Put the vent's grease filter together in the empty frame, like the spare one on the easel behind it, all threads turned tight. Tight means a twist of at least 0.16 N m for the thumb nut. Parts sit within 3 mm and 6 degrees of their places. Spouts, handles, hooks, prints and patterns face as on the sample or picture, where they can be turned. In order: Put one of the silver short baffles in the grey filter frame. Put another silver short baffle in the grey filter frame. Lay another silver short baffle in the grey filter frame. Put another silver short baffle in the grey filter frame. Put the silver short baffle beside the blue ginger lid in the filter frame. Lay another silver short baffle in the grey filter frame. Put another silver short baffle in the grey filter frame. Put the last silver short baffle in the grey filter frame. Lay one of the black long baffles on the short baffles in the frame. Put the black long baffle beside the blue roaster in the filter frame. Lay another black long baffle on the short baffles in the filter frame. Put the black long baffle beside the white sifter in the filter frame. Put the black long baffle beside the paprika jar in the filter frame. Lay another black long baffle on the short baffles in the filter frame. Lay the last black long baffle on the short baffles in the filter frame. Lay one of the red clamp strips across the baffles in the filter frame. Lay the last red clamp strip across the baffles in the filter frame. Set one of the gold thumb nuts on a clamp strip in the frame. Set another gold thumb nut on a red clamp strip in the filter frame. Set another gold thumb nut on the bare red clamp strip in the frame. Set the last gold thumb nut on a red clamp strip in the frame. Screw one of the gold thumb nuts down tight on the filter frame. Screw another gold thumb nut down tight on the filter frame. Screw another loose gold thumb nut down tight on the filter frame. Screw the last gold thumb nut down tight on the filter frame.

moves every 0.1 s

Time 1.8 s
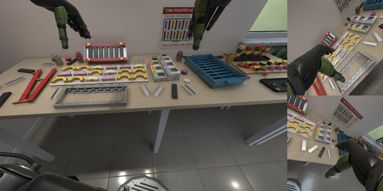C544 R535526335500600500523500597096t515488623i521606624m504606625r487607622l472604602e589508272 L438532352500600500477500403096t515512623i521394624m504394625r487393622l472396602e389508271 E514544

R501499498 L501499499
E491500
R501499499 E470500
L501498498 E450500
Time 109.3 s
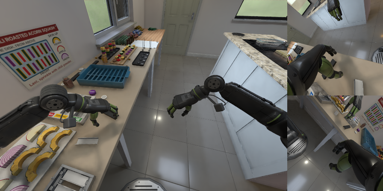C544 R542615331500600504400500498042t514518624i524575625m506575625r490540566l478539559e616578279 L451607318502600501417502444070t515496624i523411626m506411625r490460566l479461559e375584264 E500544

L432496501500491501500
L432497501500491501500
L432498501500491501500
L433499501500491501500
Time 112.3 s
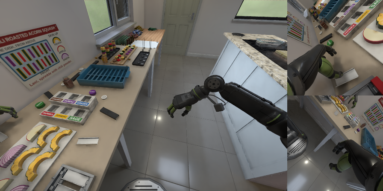C544 R543615332500600504400500498042t514518624i524575625m506575625r490540566l478539559e616578279 L324617321500600500463500407070t515496624i523411626m506411625r490460566l479461559e367567250 E500544

L493509495
L494513495501498500500
L498513497t500494500i500504500m500505500
L500511498500500501500
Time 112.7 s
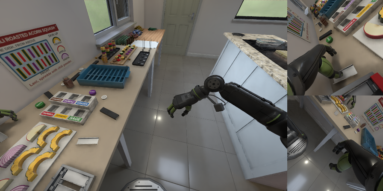C544 R543615332500600504400500498042t514518624i524575625m506575625r490540566l478539559e616578279 L321622319501600501466501406067t515494624i523412626m506412625r490460566l479461559e367569251 E500544

L501509499t500495500i500504500m500505500
Lt500495500i500504500m500505500
L501500499i500504500m500505500
L501499499t500496500i500504500m500505500
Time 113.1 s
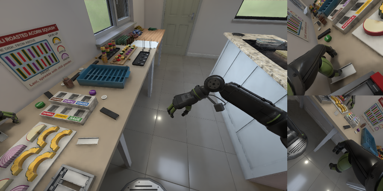C544 R543615332500600504400500498042t514518624i524575625m506575625r490540566l478539559e616578279 L321625319500600500465500406054t515488624i523417626m506419625r490460566l479461559e367571252 E500544

Lt500496500i500505500m500505500
Lt500496500i500505500m500505500
Lt500496500i500505500m500505500
Lt500496500i500505500m500505500
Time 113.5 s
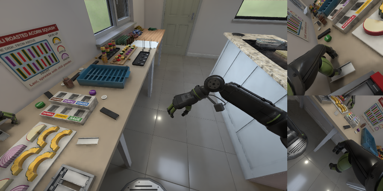C544 R543615332500600504400500498042t514518624i524575625m506575625r490540566l478539559e616578279 L321626319500600500465500406044t515483624i523423626m506425625r490460566l479461559e368571252 E500544

Lt500496500i500506500m500504500
Lt500496500i500506500m500504500
Lt500496500i500506500m500504500
Lt500496500i500506500m500504500
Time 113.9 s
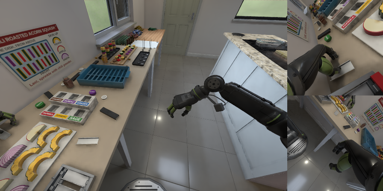C544 R543615332500600504400500498042t514518624i524575625m506575625r490540566l478539559e616578279 L321625319500600500465500406032t515478624i523431626m506431625r490460566l479461559e368571252 E500544

Lt500496500i500506500m500504500
Lt500496500i500506500m500504500
Lt500495500i500506500m500504500
Lt499495500i500506500m500504500
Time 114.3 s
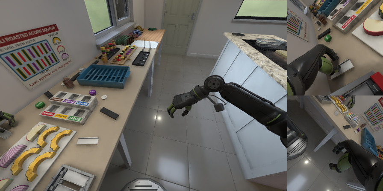C544 R543615332500600504400500498042t514518624i524575625m506575625r490540566l478539559e616578279 L321625319500600500465500406021t516473624i523439626m506436625r490460566l479461559e368571252 E500544

Lt499495500i500506500m500504500
Lt500495500i500507499m500505500
Lt500501500i501500500m500496500
Lt500515500i500478500m500483500
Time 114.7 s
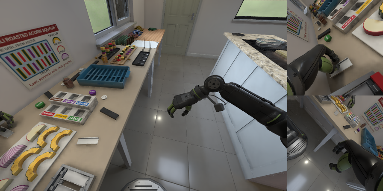C544 R543615332500600504400500498042t514518624i524575625m506575625r490540566l478539559e616578279 L321625319500600500465500406011t515468624i524445625m506440625r490460566l479461559e368571252 E500544

L501497499t500527500i501469500m500472500
Li499475500m500477500
L502497499i499485499
Lm500496500
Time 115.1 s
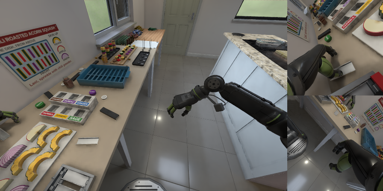C544 R543615332500600504400500498042t514518624i524575625m506575625r490540566l478539559e616578279 L321625319500600500465500406066t515494625i524414626m506411625r490460566l479461559e367570252 E500544

L501496499
L501490499
L501481499
L501470498
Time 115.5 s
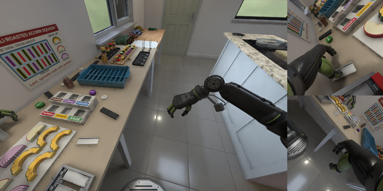C544 R543615331500600504400500498042t514518624i524575625m506575625r490540566l478539559e616578279 L321621319500600500465500406070t515496624i523411625m506410625r490460566l479461559e367569251 E500544

L501462499
L500477498
L500500498
L500512498
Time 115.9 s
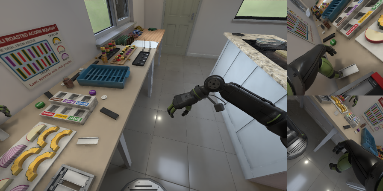C544 R543615332500600504400500498042t514518624i524575625m506575625r490540566l478539559e616578279 L320613319500600500465500406070t515496624i523411625m506410625r490460566l479461559e366566251 E500544

L500511498
L501507498
L502502499500500500500
hold
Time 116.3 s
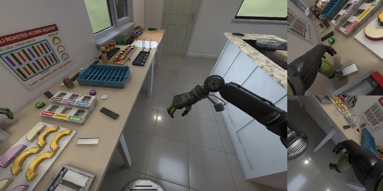C544 R543615332500600504400500498042t514518624i524575625m506575625r490540566l478539559e616578279 L320617319500600500465500406070t515496624i523411625m506410625r490460566l479461559e367567251 E500544

hold
hold
L504505502500502500500
L507510505500504500500
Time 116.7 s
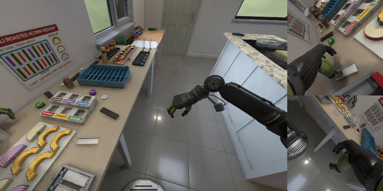C544 R543615332500600504400500498042t514518624i524575625m506575625r490540566l478539559e616578279 L321619320500600500463500407070t515496624i523411625m506410625r490460566l479461559e367568252 E500544

L506513505
L503513503500501500500t500495500i500506500m500505500
L502512500500501500500
L502509498t500495500i500505500m500505500
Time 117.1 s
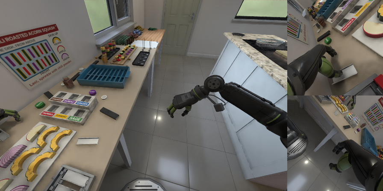C544 R543615331500600504400500498042t514518624i524575625m506575625r490540566l478539559e616578279 L322625321500600500461500408061t515491624i523416625m506415625r490460566l479461559e369571255 E500544

L501504498t500496500i500505500m500505500
L501500499t500496500i500505500m500505500
Lt500496500i500505500m500505500
Lt500496500i500505500m500505500
